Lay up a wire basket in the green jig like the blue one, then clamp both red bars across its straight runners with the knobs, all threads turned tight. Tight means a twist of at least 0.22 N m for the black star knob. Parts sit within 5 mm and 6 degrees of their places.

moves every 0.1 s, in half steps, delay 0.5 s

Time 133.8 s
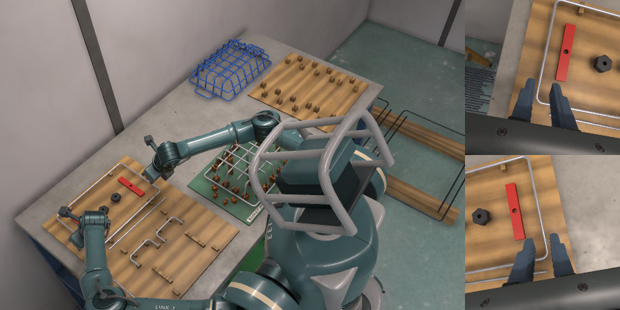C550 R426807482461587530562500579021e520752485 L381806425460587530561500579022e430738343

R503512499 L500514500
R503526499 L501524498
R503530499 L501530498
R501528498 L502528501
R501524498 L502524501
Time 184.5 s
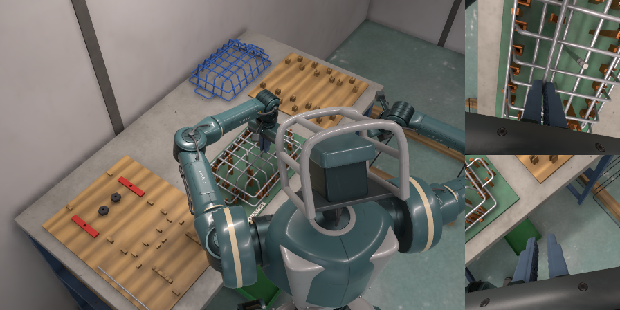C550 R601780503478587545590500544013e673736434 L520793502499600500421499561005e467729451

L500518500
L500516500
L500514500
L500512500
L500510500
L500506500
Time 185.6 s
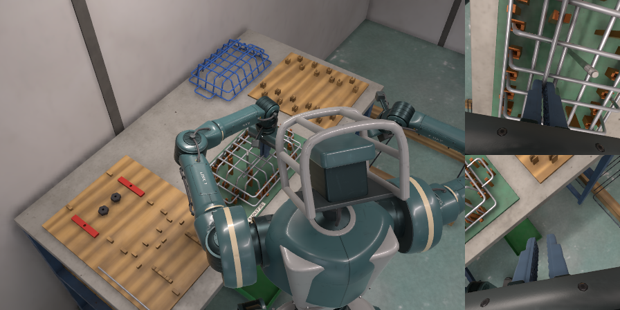C550 R601780503478587545590500544013e673736433 L520800502499600500421499561005e467733451

hold
L500500500
hold
L500486500
L498464499
L485444489500494500500
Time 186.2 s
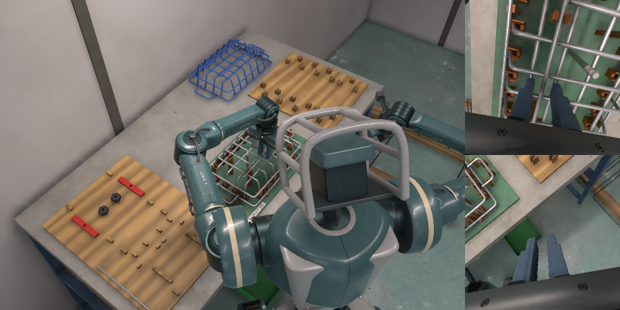C550 R601780503478587545590500544013e673736433 L520800502499600500421499561028e467733451

L461436469500482500500
L441446451500474500500
L425466438500472500500
L419486433498470499500e410480442
L415496431498470499500
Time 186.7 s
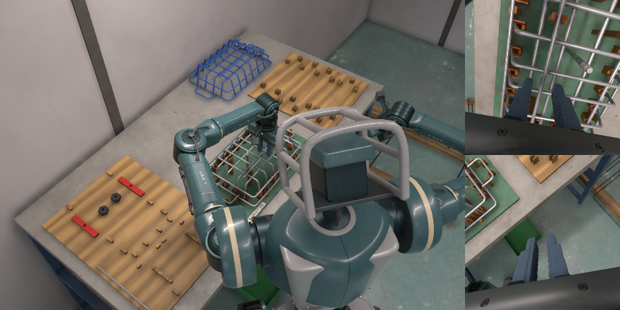C550 R601780503478587545590500544013e673736433 L519795502499600501420499560028e467731451

L415500431498470499500
L415502431497470501500
L415502431499470502500
L416502429500470500500
L416500429498470499500
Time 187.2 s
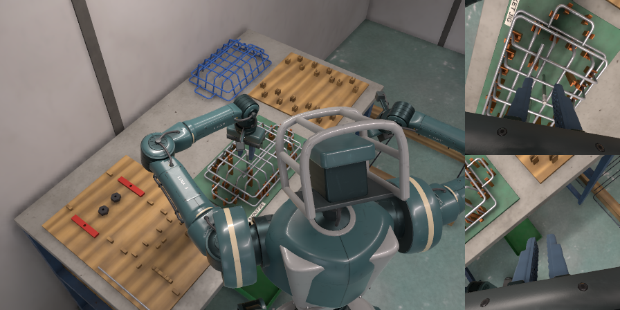C550 R601780503478587545590500544013e673736433 L499785486500600501407500537028e443723437

L415500431498470499500
L417500432499470502500
L418502430499470502500
L418500428497470501500
L419500426498470499500
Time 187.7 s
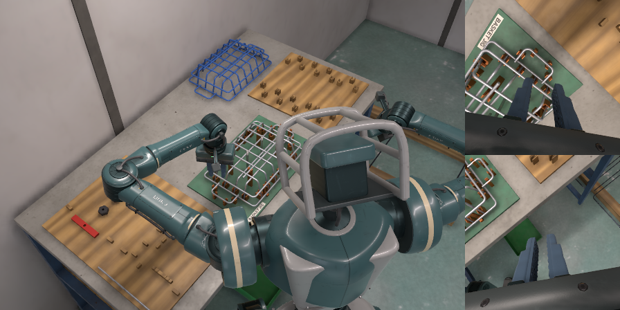C550 R601780503478587545590500544013e673736433 L477786467500600501400500510028e424724414

L419500426500470500500
L421500423499470502500
L425500422499470502500
L428500421500470500500
L430500418498470499500e530536395
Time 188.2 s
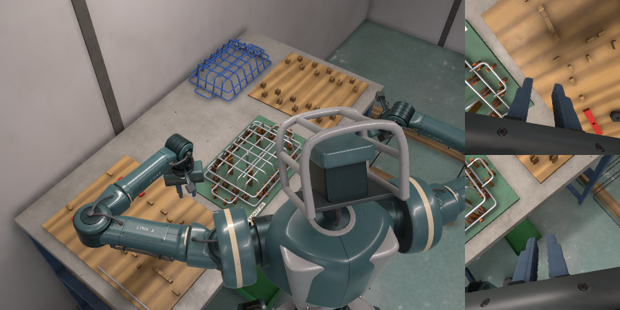C550 R601780503478587545590500544013e673736433 L457786450500600500401500484028e415728391

L433500415497470501500
L439502411499472502500
L443502406499470502500
L451508405500470500500e559510408
L453518404500470500500
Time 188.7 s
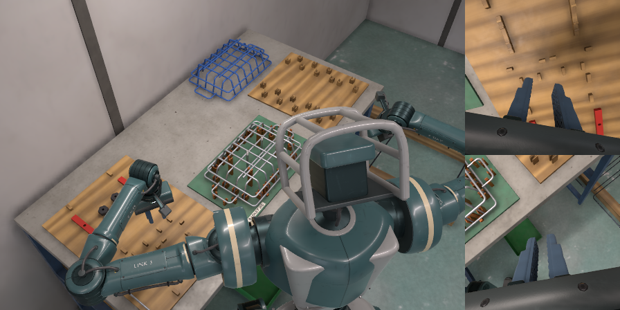C550 R601780503478587545590500544013e673736433 L435786426501600501411501455028e418738353

L458536413498470499500
L466558430500472500500
L478570451499478502500e536508468
L490564474499488502500e520510485
L495544491e505506498
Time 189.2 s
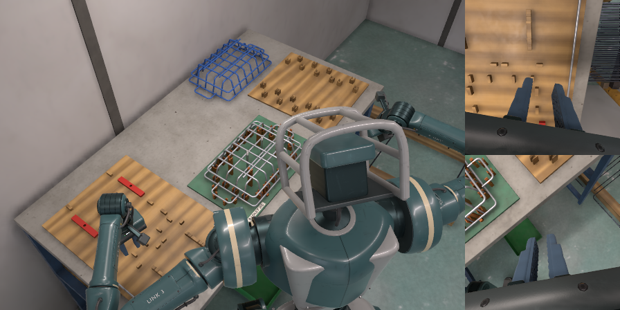C550 R601780503478587545590500544013e673736433 L421787404501600501425501434028e429743332

L498522499e503506499
L500506500500500500500e500502500
hold
hold
L501518503500500500496
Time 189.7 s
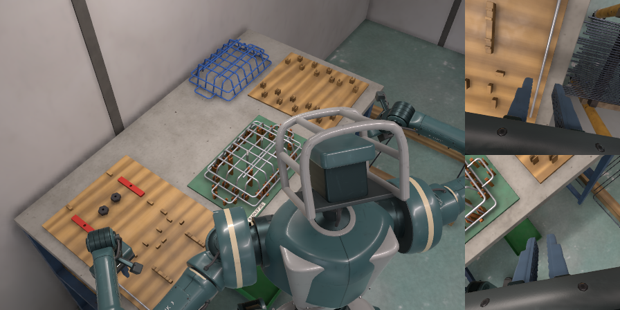C550 R601780503478587545590500544013e673736433 L415803390500600501439501421028e441745319

L501536503
L499544502
L500542500e498508504
L500538500e498510504
L500534500e498508504
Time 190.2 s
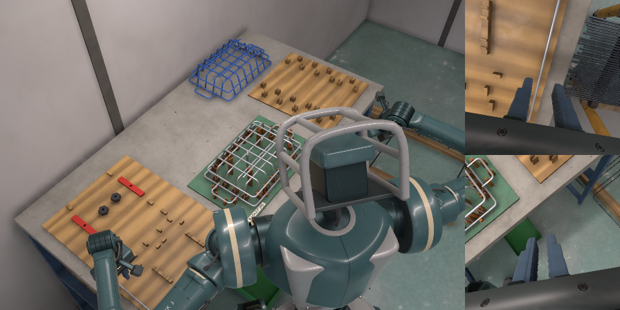C550 R601780503478587545590500544013e673736433 L415804390500600501439501421028e441745319

L502530501e496502505
L500524500e498506504
L500520500e499506502
L500516500
L500510500
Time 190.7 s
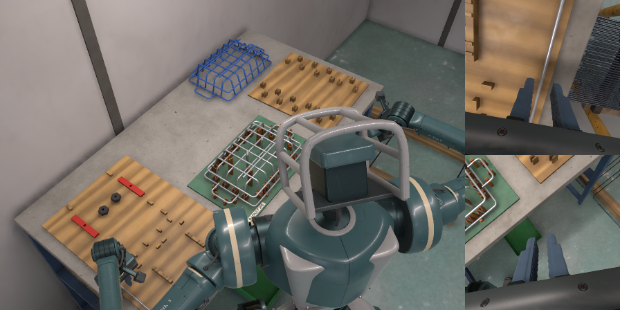C550 R601780503478587545590500544013e673736433 L415816390500600500439501421024e440747321

hold
hold
L500502500500500500476
hold
hold
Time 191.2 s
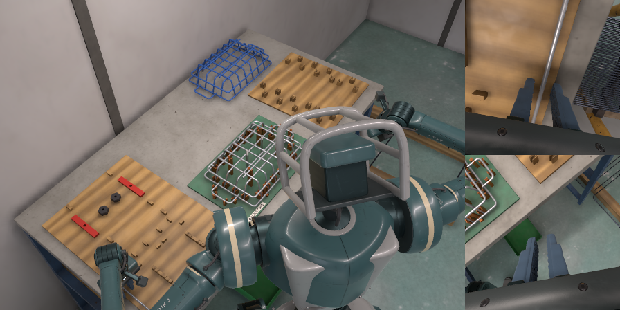C550 R601780503478587545590500544013e673736433 L415821390500600500439501421024e440748321

hold
hold
hold
L500500500
L500484500
L500464500
